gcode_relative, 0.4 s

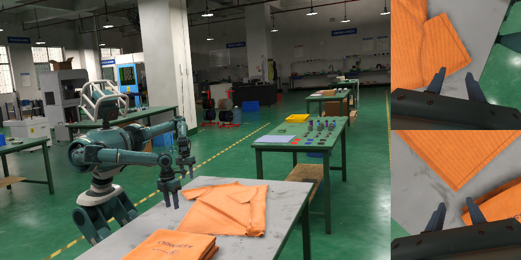R 561 -235 930, 6 2 -100, 95 -29 5, 45. L 375 247 903, 4 1 -100, -100 2 -4, 44. Base. Camera 1394 -1519 1512, -46 87 -16, 89 45 -9

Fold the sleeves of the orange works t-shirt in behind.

T1 G91 G1 X8.6 Y6.3 Z-27.9 A-0.6 B2.0 C14.0 S45.1
T2 G91 G1 X-19.1 Y-7.7 Z-29.8 A0.1 B1.4 C-0.7 S43.5
